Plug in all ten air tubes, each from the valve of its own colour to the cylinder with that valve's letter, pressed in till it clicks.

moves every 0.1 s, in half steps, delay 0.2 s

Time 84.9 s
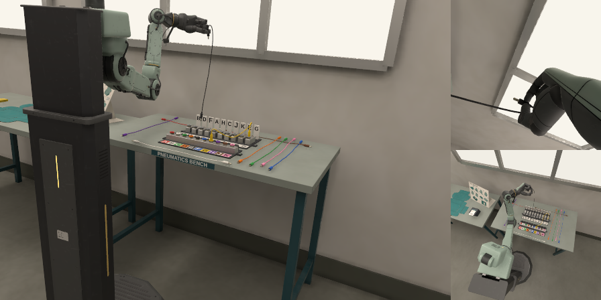C517 R478497711594517472530491595000t523542628i525567631m508554575r487552567e410565668

B454500499
B460500500
B468500500
B477500500
B486500500
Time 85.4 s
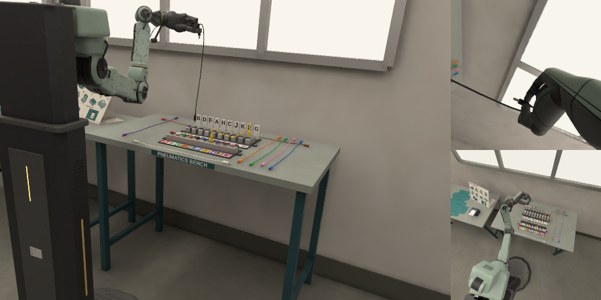C517 R470496688594517472530491595000t523542628i525567631m508554575r487552567e402565646

B494500500
hold
hold
hold
hold
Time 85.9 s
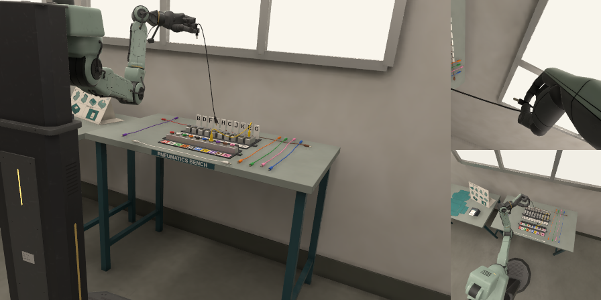C517 R469497685594517472530491595000t523542628i525567631m508554575r487552567e401565642

hold
hold
R499502488500502500500
R496502473500504500500
R495500465501506497500
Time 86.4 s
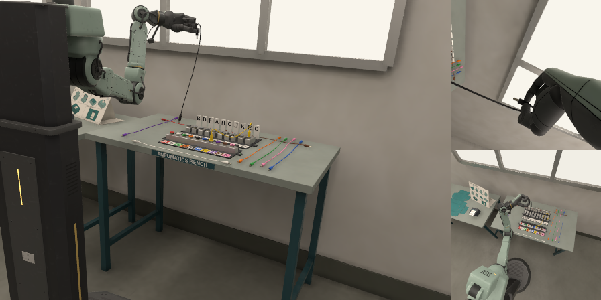C517 R469497684594517471531491595000t523542628i525567631m508554575r487552567e401565642

R494500458501508497500
R493502451502510499500
R493502444502512499500t501507497i502491495m500500501
R492502438500514500500t501509496i502490494
R491502429502514499500t501511495i502488492
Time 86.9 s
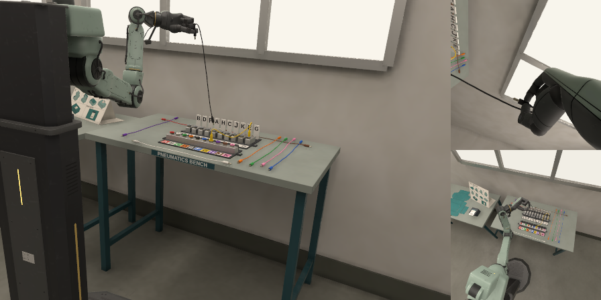C517 R467497671592516464538490592000t523542628i525567631m508554575r487552567e400569641

R489502420502514499500t502513494i503487491
R490502415502516499500t502514493i503485490
R489502409502516499500t502516492i504484489
R488504400502516499500r500499500
R487512392502518499500t502517492i503482489
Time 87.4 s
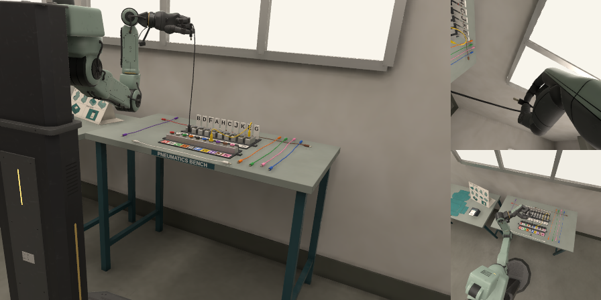C517 R463498645586515452550487586000t523542628i525566631m508554576r487552567e398573639

R487528392503518501500
R489562409501518502500
R492594431499518503500
R496610462498516504500
R498614487497514507500
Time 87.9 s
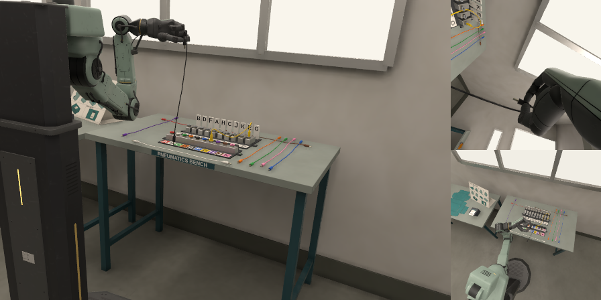C517 R460515620578517440562487577000t523542628i525566631m508554576r487551567e397587632

R501612497499512506500
R500606500498510504500
R500598500498510504500
R501590502499510503500
R502582503498510501500
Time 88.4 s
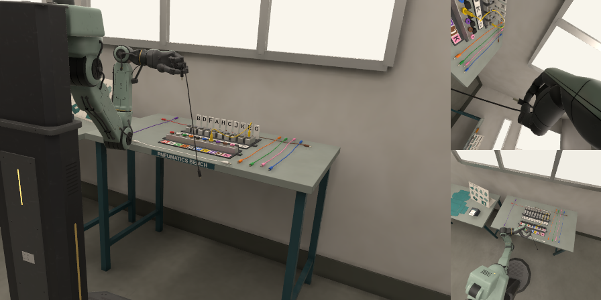C517 R460542619572518433569490571000t523542628i525566631m508554576r487551567e394611610

R502572506
R505554525498494501500
R510538547499480503500t502516492i503484489
R516538566499472503500i504483488
R519544581499468503500t502518491i504482488
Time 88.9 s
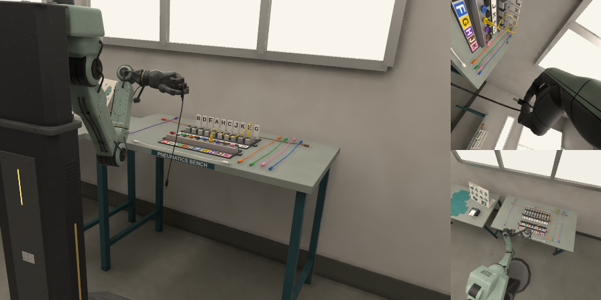C517 R461559625573517434568492573000t523542628i525566631m508554576r487551567e392621596

R524550595499466503500t502516492i504484489
R526556603499464503500t502518491i504482488
R527562607498464504500
R527564607499466506500
R525568601501466504500
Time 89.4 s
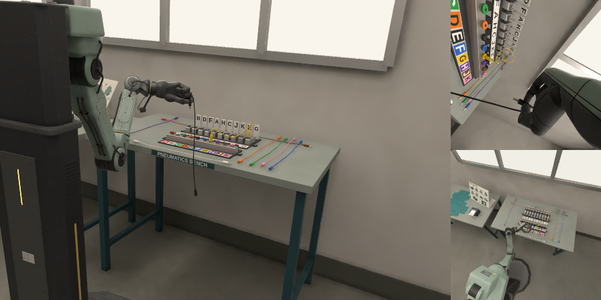C517 R469574652589518458543495590000t523542629i525566631m508554576r487551567e393623591

R524574592501466504500
R520576576501466504500
R515576558501468504500
R509572535501470504500
R505564518499474503500
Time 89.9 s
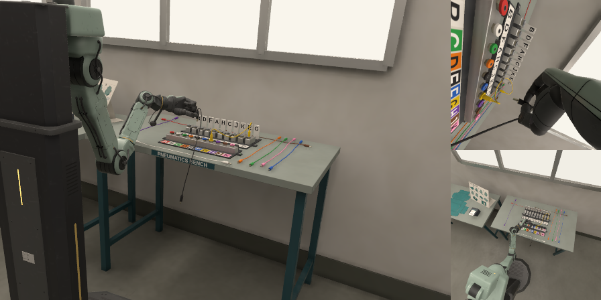C517 R475595677596522485516497599000t523542629i525566631m508554576r487551567e396625585

R503548508501480502500
R503534501501486502500
R499522498501490502500t502516492i504484489
R500512500500494500500t501511495i502487492m500500499r500501500
Rt501507497i502491494
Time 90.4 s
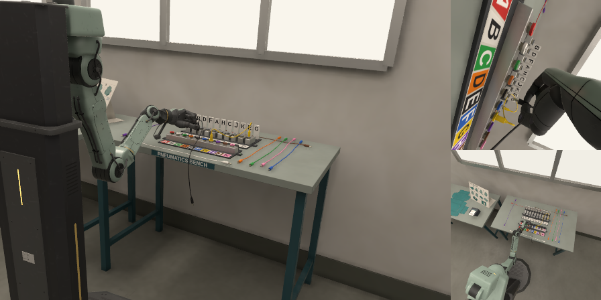C517 R476608680597524501500496600000t523542629i525566631m508554576r487551567e395629576

R500500500
hold
hold
R500500500
R500504500502500499500
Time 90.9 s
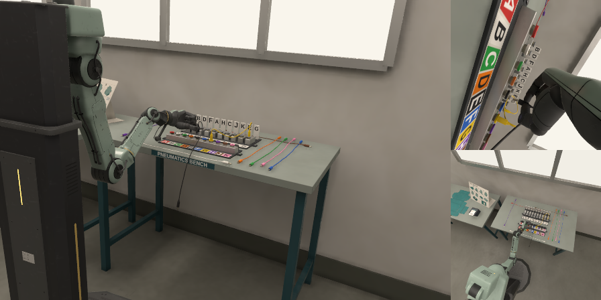C517 R476609680597524502499497600000t523542629i525566631m508554575r487552567e395629575

R497512502504500499500
R495516503504500499500
R499512503
R500508500
R500508500
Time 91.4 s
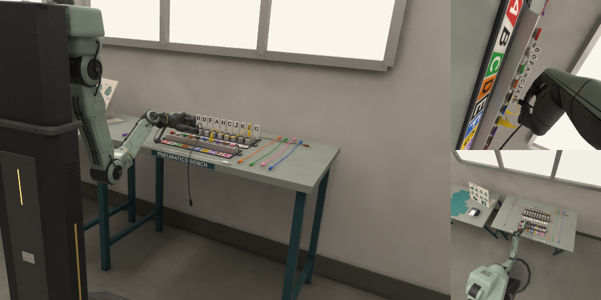C517 R475612680597524503499494600000t523542629i525566631m508554575r487552567e394629574

R500506500
R500504500
hold
hold
hold
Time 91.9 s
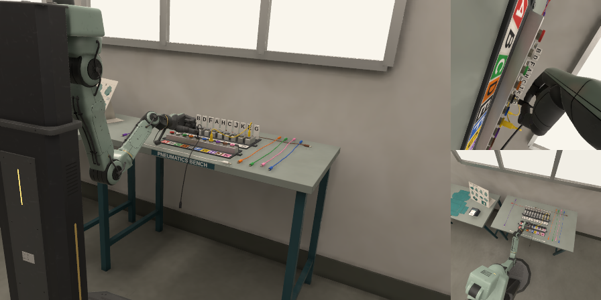C517 R475613680597524503499494600000t522542629i525566631m508554575r487552567e394629574

hold
hold
R500504500
R500510500t501512494i502488492m500500501r500499501
R500512500t502514493i503486490
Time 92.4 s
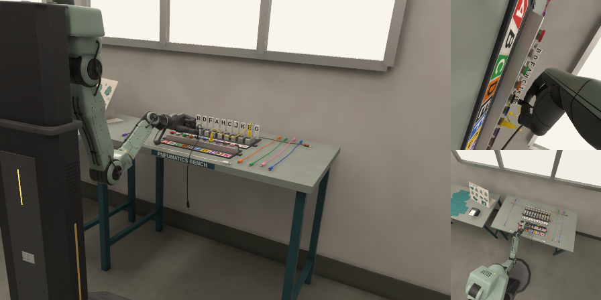C517 R475613680597524503499494600000t522542629i525566631m508554575r487552567e394629573

R500514500t503517491i504483488
R502516499t504520490i505481486
R503518501t504522488i505478484
R501514502t505525486i506476482
Rt505527484i506474480
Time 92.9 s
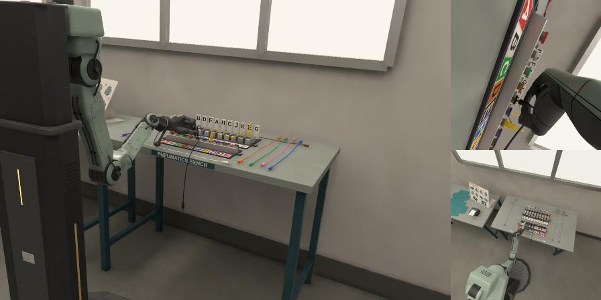C517 R475615680597523503498494600000t521542628i525566631m508554576r487551568e394630573

Ri506474479
hold
hold
hold
hold
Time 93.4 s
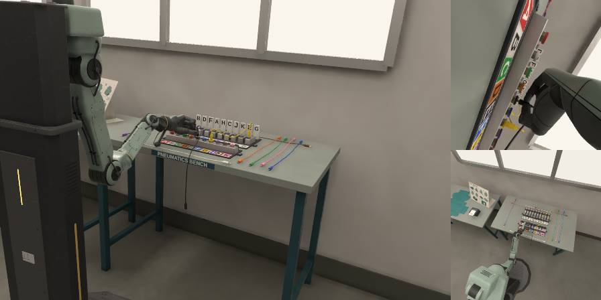C517 R475615680597523503498494600000t521543629i525566632m508554576r487551568e394630573

R501506502
R501502502t504519489i504480486
Rt501507497i501492496
Rt500499500i499500500
Ri500501500
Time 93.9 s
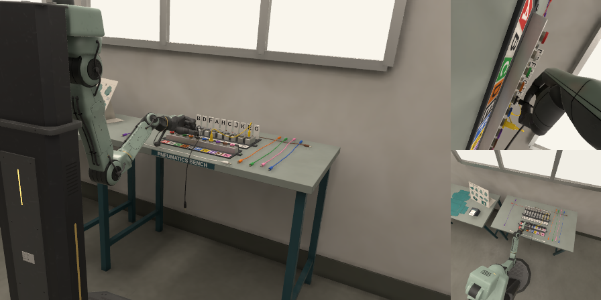C517 R475615680597524503499494600000t522542629i525566632m508554576r487551568e394630573

R502500499t500499500i500501500
R502500499t500499500i500501500
Rt500497500i500503500
Rt500493500i499509499m500499504r500499503
Rt501495500i499508499m500498508r500498507
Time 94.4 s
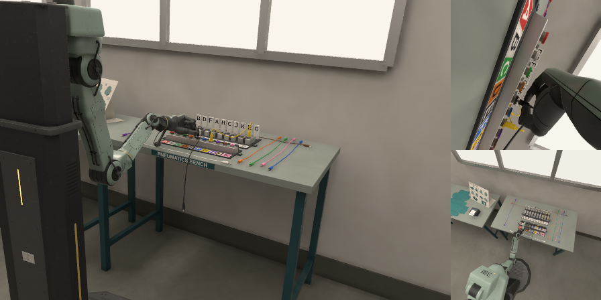C517 R475615680597524503499494600002t521540629i524569632m508554576r487551568e394630573

Rt501498500i499504499m500498509r500497508
R500498500501500502500t501502500m500499508r500498507
R503492501507502507500m499500505r500499505
R506484498515506514500t500502500i500499500m499501504r500500503
R508482497518506519500
